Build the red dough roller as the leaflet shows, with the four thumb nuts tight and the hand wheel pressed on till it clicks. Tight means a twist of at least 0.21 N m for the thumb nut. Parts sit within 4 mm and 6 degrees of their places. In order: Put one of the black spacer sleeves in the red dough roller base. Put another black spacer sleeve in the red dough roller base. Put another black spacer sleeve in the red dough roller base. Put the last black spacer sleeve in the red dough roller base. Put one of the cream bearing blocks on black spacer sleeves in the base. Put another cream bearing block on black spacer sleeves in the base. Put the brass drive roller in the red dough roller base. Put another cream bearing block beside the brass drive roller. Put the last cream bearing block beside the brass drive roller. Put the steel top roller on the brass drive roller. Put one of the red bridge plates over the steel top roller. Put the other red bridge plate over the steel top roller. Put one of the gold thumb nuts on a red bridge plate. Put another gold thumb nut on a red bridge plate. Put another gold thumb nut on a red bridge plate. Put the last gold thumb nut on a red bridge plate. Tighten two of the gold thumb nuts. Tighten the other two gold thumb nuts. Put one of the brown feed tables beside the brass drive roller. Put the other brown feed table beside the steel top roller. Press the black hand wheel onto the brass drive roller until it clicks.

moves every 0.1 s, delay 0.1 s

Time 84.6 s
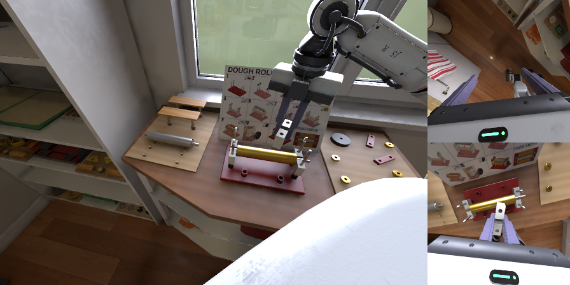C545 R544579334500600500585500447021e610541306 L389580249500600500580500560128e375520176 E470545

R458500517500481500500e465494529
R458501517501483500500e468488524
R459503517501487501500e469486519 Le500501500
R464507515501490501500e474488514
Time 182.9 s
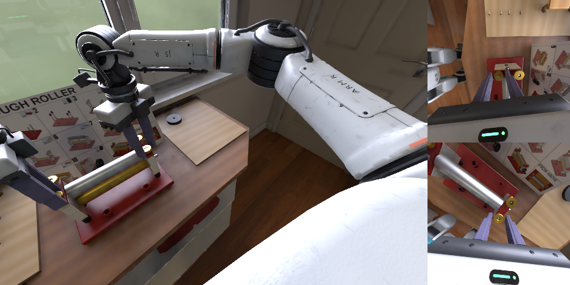C545 R450591329500600500535500594029e525526325 L409591293500600500427500569027e387502224 E470545

hold
R500500500500504500500 L500500500500504500500
R500500500500522500500 L500500500500523500500
R500500500500542500500 L500500500500542500500e496506499
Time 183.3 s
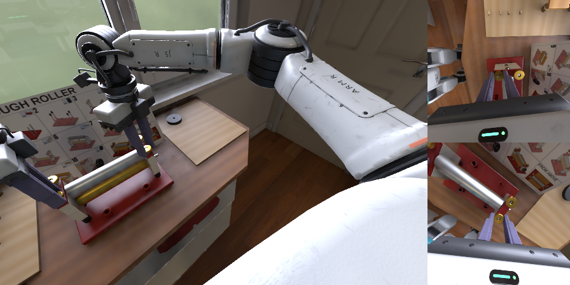C545 R450591329500600500541500591026e525526325 L409591293500600500432500574026e386503224 E470545

R500500500500551500500 L500500500500551500500
R500500500500553500500 L500500500500553500500
R500500500500553500500 L500500500500553500500e495509498
R500500501500553500500e500492498 L500500500500553500500
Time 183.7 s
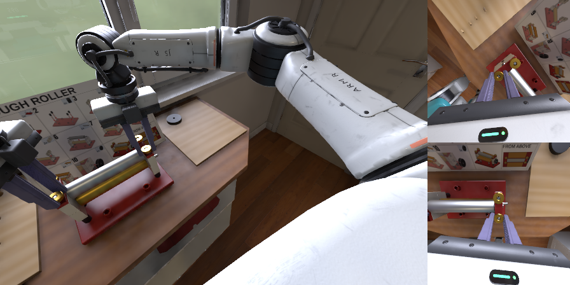C545 R450591329500600500589500546026e525525325 L409591292500600500492500600026e384507224 E470545

R500500501500553500500 L500500500500553500500
R500500501500553500500 L500500500500553500500e496508499
R500500501500553500500 L500500500500553500500
R500500501500553500500 L500500500500553500500e496507499
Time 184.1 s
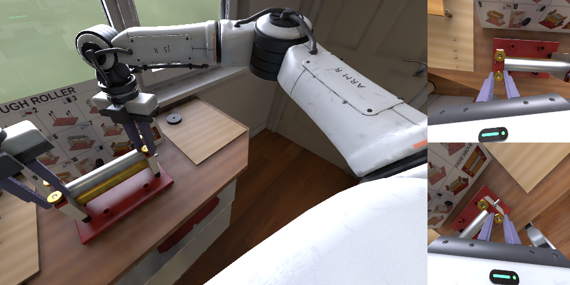C545 R450591329500600500591500459026e525522324 L409591293500600500574500567026e382511224 E470545

R500500500500553500500 L500500500500553499500
R500500500500553500500 L500500500500553500500
R500500500500553500500 L500500500500553500500e498506500
R501500500500553500500 L500500500500553500500
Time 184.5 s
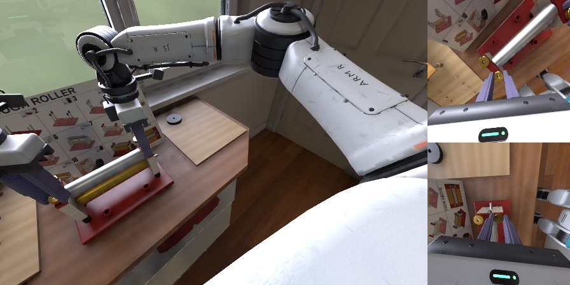C545 R450591329500600500533500406026e525520324 L409591292500600500600500493026e381514224 E470545

R501500500500553500500 L500500500500553500500
R500500500500553500500 L500500500500553500500e498505500
R500500500500553500500 L500500500500553500500
R500500500500553500500 L500500500500553500500
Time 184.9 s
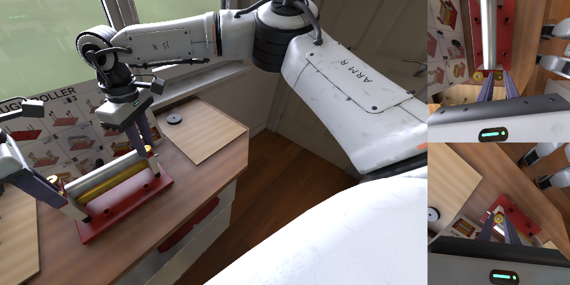C545 R450592329500600500455500411026e525517323 L409592293500600500564500423026e380517224 E470545

R500500500500553500500e498491496 L500500500500553500500e499505500
R500500500499553500500 L500500500500553500500
R500500500499553500500 L500500500500553500500
R500500500500553500500 L500500500500553500500e499505501
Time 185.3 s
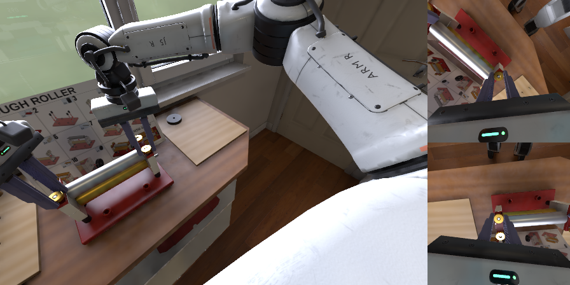C545 R450591330500600500408500462026e524514322 L409591293500600500499500400026e379519224 E470545

R500500500500553500500 L500500500500553500500
R500500500500553500500 L500500500500553500500e500502501
R500500500500553500500 L500500500500553500500
R500500500500553500500 L500500500500553500500
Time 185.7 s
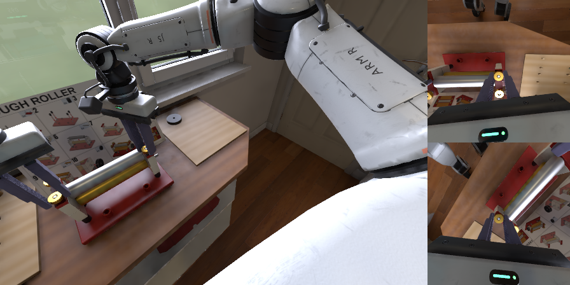C545 R450591330500600500408500540026e523511320 L409591293500600500427500432026e379521224 E470545

R500500500500553500500e497488493 L500500500500553500500e499504501
R500500500500550500500 L500500500500549500500
R500500500500531500500 L500500500500531500500
L500500500500511500500
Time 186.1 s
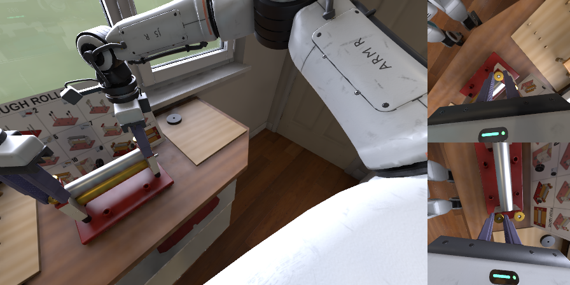C545 R450592330500600500470500595026e522507317 L409591293500600500400500509026e378524224 E470545

R500500500500501500500
hold
R500500500500500500510 L500500500500500500510
hold
hold
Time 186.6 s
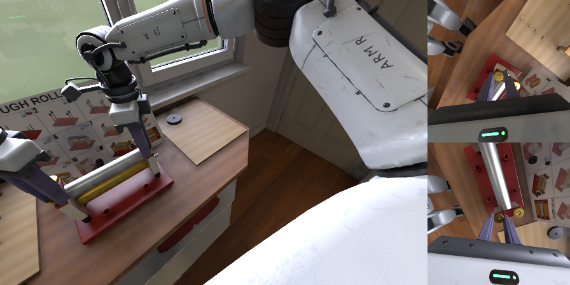C545 R450592329500600500473500596026e522506317 L409591293500600500401500513026e378524224 E470545

hold
hold
hold
R500500500500497500500 L500500500500496500500
R500500500500478500500 L500500500500478500500
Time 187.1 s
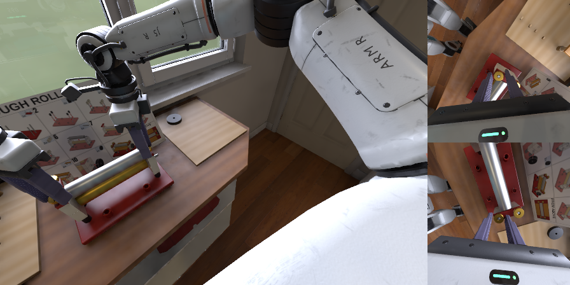C545 R450592329500600500472500596036e522507317 L409591293500600500401500512036e378524224 E470545

R500500500500457500500 L500500500500458500500e501494499
R500500500500449500500 L500500500500448500500
R500500500500447500500 L500500500500447500500
R500500500501447500500 L500501499500447500500e502494501
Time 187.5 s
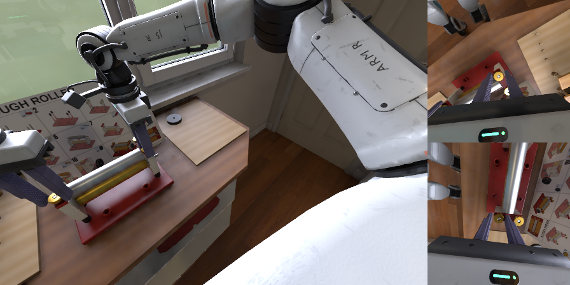C545 R450591329500600500421500562036e523510320 L409591293500600500413500451036e378522224 E470545

R500500500501447500500 L500500500500447500500
R500500500500447500500 L501499500500447500500
R500500500500447500500 L500500500500447500500e502494501
R500500500500447500500 L500500500500447500500
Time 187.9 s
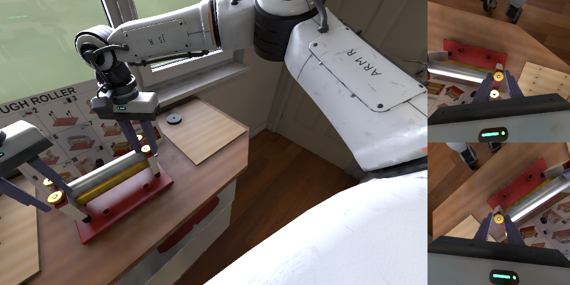C545 R450591330500600500401500485036e524514321 L409591292500600500475500403036e379519224 E470545

R500500500500447500500 L500500500500447500500
R500500500500447500500 L500500500500447500500e502495501
R500500500500447500500 L500500500499447500500
R500501500500447500500 L500500500499447500500e503492501
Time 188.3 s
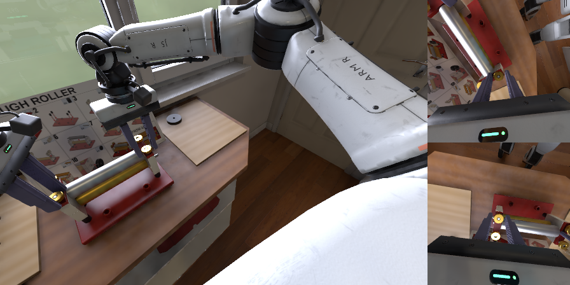C545 R450591329500600500442500418036e525518323 L409592292500600500552500415036e380517224 E470545

R500500500500447500500 L500500500500447500500
R500500500500447500500 L500500500500447500500
R500500500500447500500e500503501 L500500500500447500500e503492500
R500500501500448500500 L500500500500447500500
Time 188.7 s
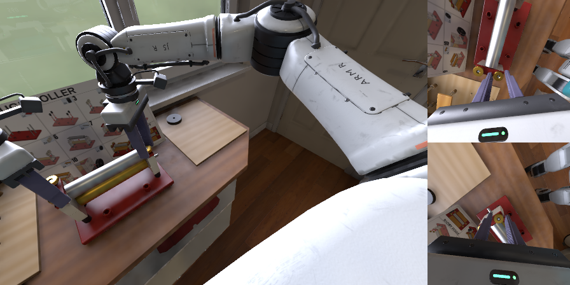C545 R450591329500600500509500400036e525520324 L409592292500600500595500469036e380515224 E470545

R500500500500448500500 L500499500500447500500
R500500500500447500500 L500500500500447500500e503492500
R500500500500447500500 L500500500500448500500
R500500500500447500500 L500500500500448500500e504491500
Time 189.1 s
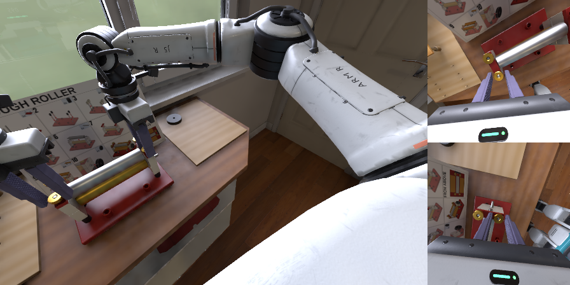C545 R450592330500600500578500438036e525522324 L409592292500600500588500548036e382512224 E470545

R500501500500447500500 L500500500500447500500
R500500500500447500500 L500500500500447500500
R500500500500447500500 L500500500500447500500e504491500
R500500500501447500500 L500500500500447500500
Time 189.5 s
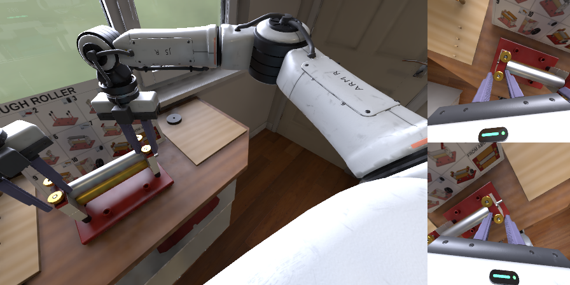C545 R450591329500600500597501523036e525525325 L409592292500600500517500599036e384507224 E470545

R500500500501447500500 L500499500500447500500e506489500
R500500500500447500500 L500500500500447500500
R500500500500451500500 L500500500500451500500
R500500500500470500500 L500500500500469500500
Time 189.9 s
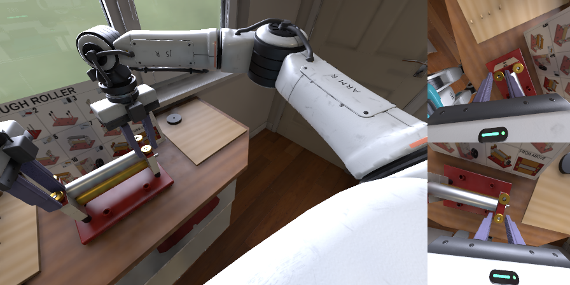C545 R450591329499600500559500581036e525526325 L409591292500600500449500586036e386504224 E470545

R500500500500489499500
hold
hold
R500500500500501500463 L500500500500500500464
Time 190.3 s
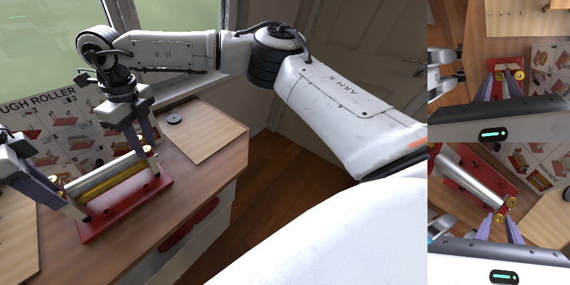C545 R450591330500600500534500594036e525527325 L409591292500600499427500569036e386503224 E470545

hold
hold
hold
hold
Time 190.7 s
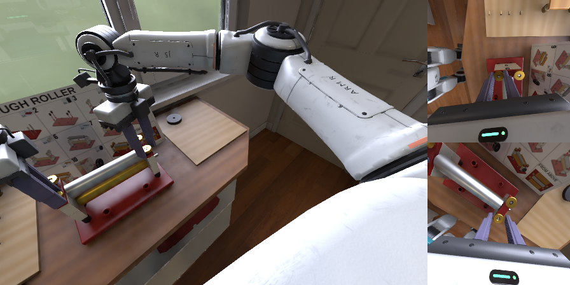C545 R450591329500600500535500594028e525527325 L409591292500600500427500568026e386503224 E470545

hold
R500500500501503500500 L500500500500504500500
R500500500501522500500e502494500 L500500500500523500500e499501499
R500500500500542500500 L500500500500543500500
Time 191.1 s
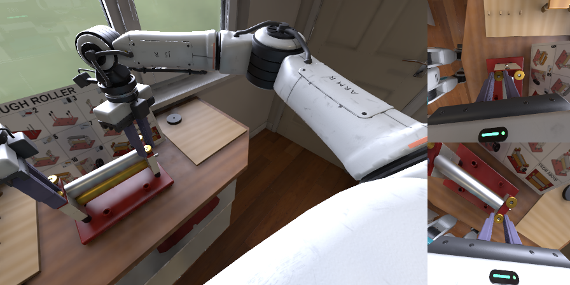C545 R450591329500600500537500593026e525527325 L409591292500600500429500570026e386503224 E470545

R500500500500551500500 L500500500500551500500
R500500500500553500500 L500500500500552500500e495508498
R500500500500553500500 L500500500500553500500
R500500500500553500500 L500500500500553500500
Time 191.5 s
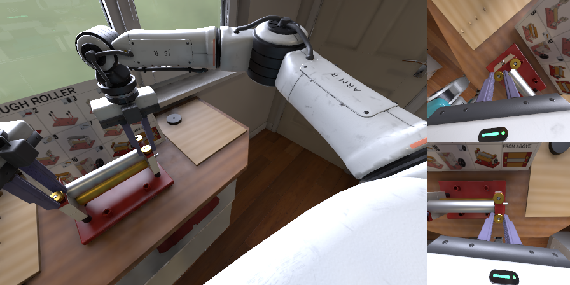C545 R450591329500600500593500537026e525524325 L409592292500600500502500600026e384507224 E470545

R500500500500553500500 L500500500500553499500e495509499
R500500500500553500500 L500500500500553499500
R500500500500553500500 L500500500500553500500
R500500500500553500500e501492498 L500500500500553500500e497506499
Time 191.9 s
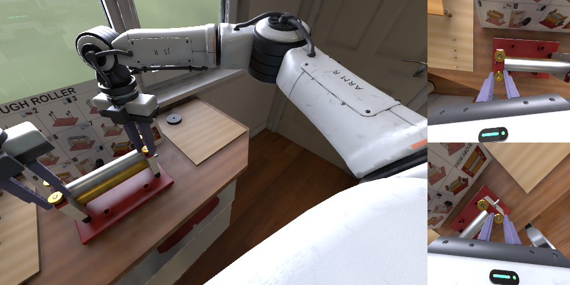C545 R450592329500600500591500459026e525523324 L409592292500600500574500567026e382512224 E470545

R500500500500553500500 L500500500500553500500
R500500500500553500500 L500500500500553500500
R500500500500553500500 L500500500500553500500e498506500
R500500500500553500500 L500500500500553500500
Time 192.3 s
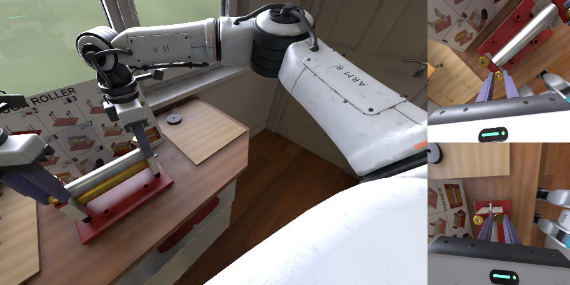C545 R450592329500600500533500406026e525520324 L409592293500600500600500493026e381515224 E470545

R500500500500553500500 L500500500500553500500
R500500500500553500500 L500500500500553500500e498505500
R500500500500553500500 L500500500500553500500
R500500500500553500500 L500500500500553500500
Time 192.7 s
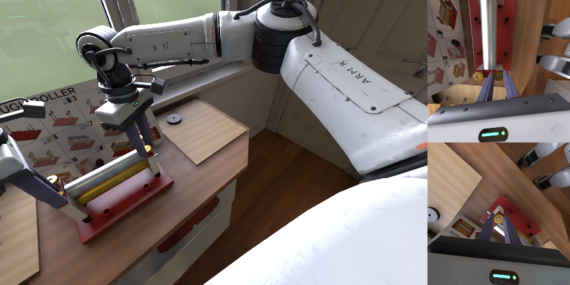C545 R450592329500600500464500407026e525518323 L409592293500600500571500430026e380517224 E470545

R500500500500554500500 L500500500500553500500e499505500
R500500500500553500500e498491496 L500500500500553500500
R500500500500553500500 L500500500500553500500
R500500500500553500500 L500500500500553500500
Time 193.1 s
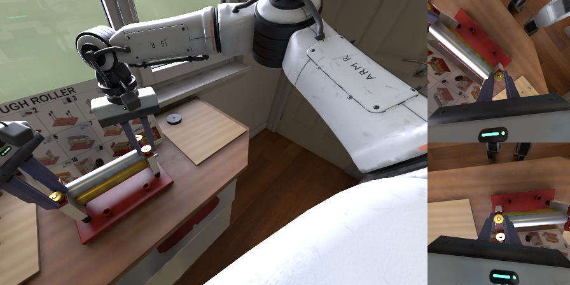C545 R450592329500600500408500462026e524515322 L409592293500600500499500400026e379519224 E470545

R500500500500553500500 L500500500500553500500e499504500
R500500500500553500500 L500500500499553500500
R500500500500553500500 L500500500499553500500
R500500500500553500500e498489494 L500500500500553500500e499503500
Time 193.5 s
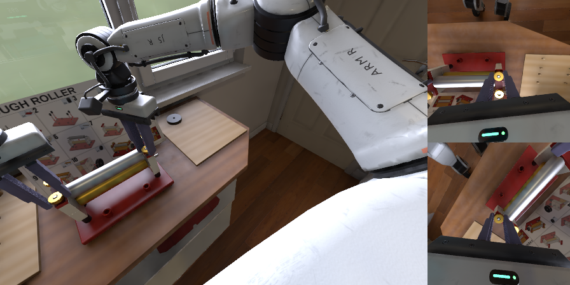C545 R450592329500600500413500549026e523511320 L409592293500600500421500439026e378523224 E470545

R500500500500553500500 L500500500500553500500
R500500500500549500500 L500500500500550500500
R500500500500531500500 L500500500500531500500
hold
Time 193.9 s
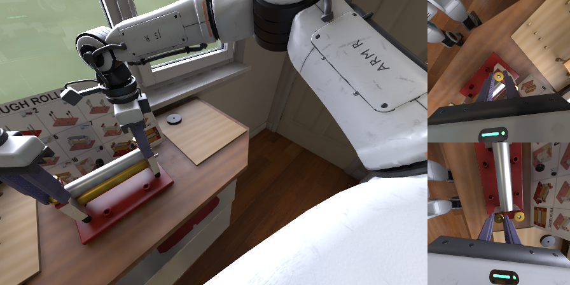C545 R450592329500600500469500595026e522507318 L409592293500600500400500509026e378524224 E470545

L500500500500502500500
hold
hold
R500500500500500500510 L500500500500499500510
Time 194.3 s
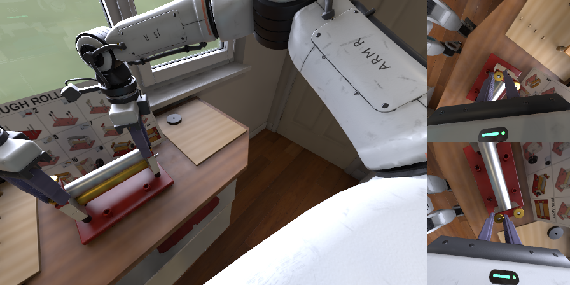C545 R450592329500600500473500596026e522507318 L409592292500600500401500513026e378524224 E470545

hold
hold
hold
hold
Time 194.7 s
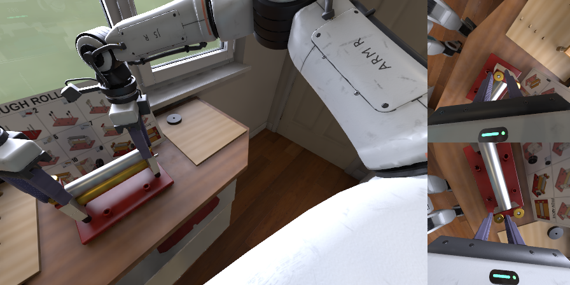C545 R450592329500600500473500596036e522507318 L409592292500600500401500513036e378524224 E470545

hold
R500500500500496500500 L500500500500497500500
R500500500500478500500 L500500500500478500500e501494499
R500500500500458500500 L500500500500458500500
R501500500500449500500 L500500500500449500500
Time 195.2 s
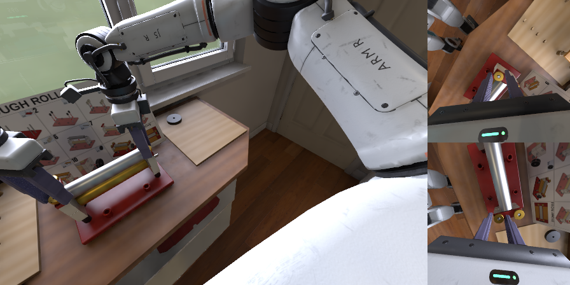C545 R450592329500600500459500591036e522508318 L409592292500600500400500498036e378523224 E470545

R500500501500447500500 L500500500500447500500e501494499
R500500500500447500500 L500500500500447500500
R500500500500447500500 L500500500500447500500
R500501500500447500500 L500500500500447500500e501496500
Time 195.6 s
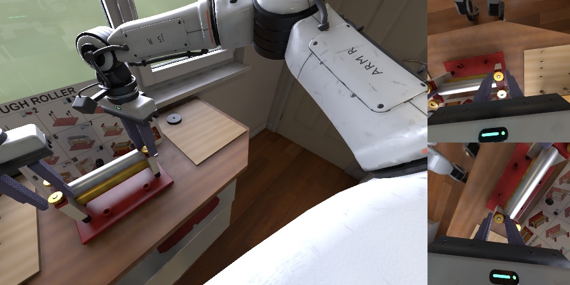C545 R450592330500600500406500535036e523512320 L409592292500600500431500428036e379521224 E470545

R500500500500447500500 L500500500500447500500
R500500500500447500500 L500500500500447501500e502493500
R500500500500447500500 L500500499500447500500
R500500500500447500500 L500499500500447500500
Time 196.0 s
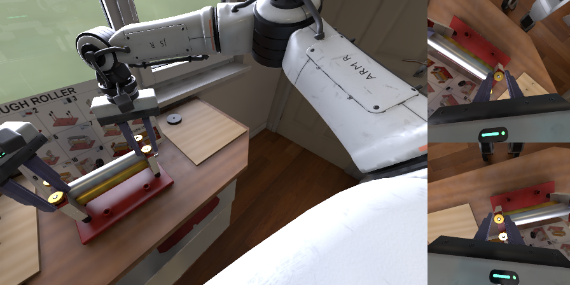C545 R450592329500600500410500457036e524516322 L409592292500600500505500400036e379519224 E470545

R500500500500447501500e502504502 L500500500499447500500e502493501
R500500500500447501500 L500500500500447500500
R500500500500447500500 L500500500500447500500
R500500500500447500500 L500500500500447500500e502494500
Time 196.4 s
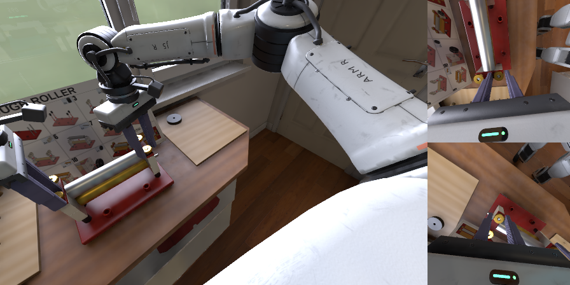C545 R450592329500600500469500405036e525518323 L409592292500600500575500434036e380517223 E470545

R499500500500447500500 L500500501500447500500
R500500500500447500500 L500500500500447500500e503491500
R500500500500447500500 L500500500500447500500
R500500500501447500500 L500500500500447500500
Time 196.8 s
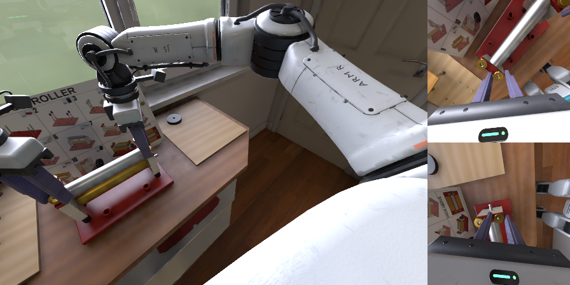C545 R450592329500600500556500417036e525522324 L409592292500600500598500519036e381513224 E470545

R500500500500447500500 L500500500500447500500e504492500
R500501500500448500500 L500500500500447500500
R500500500500448500500 L500500500500447500500e504491500
R500500500500447500500 L500500500500447500500
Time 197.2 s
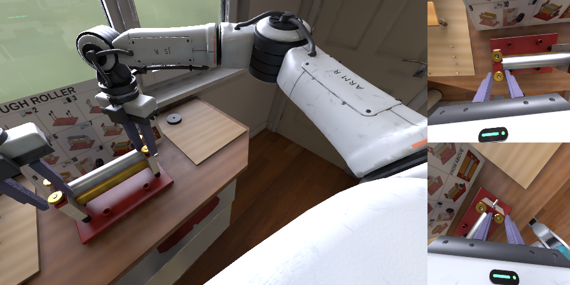C545 R450592330499600500596500473036e525524325 L409592293500600500562500578036e382510224 E470545

R500500500500447500500e499501500 L501499500500447500500e504491500
R501500500501447500500 L500500500500447500500
R500500500501447500500 L500500500501447500500e505489499
R500501500500447499500 L500500500501448500500
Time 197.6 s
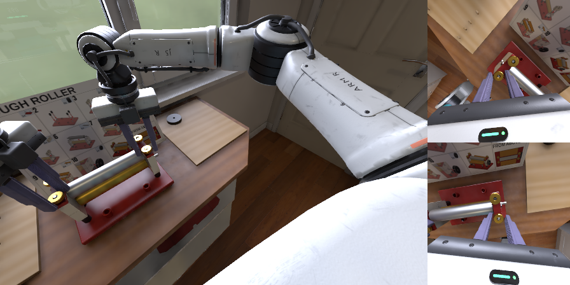C545 R450592329499600500586501551036e525525325 L409592292500600499486501599036e384507224 E470545

R500500500500451499500 L500500500500451500500
R500500500500469500500 L500500500500469500500
R500500500
hold
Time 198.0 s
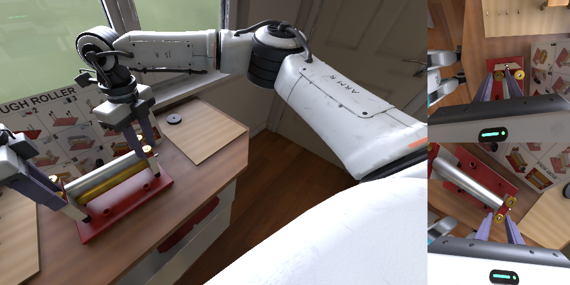C545 R450592329500600500535500594036e525527325 L409592292500600500427500569036e386503224 E470545

hold
R500500500500500500463 L500500500500500500464
hold
hold
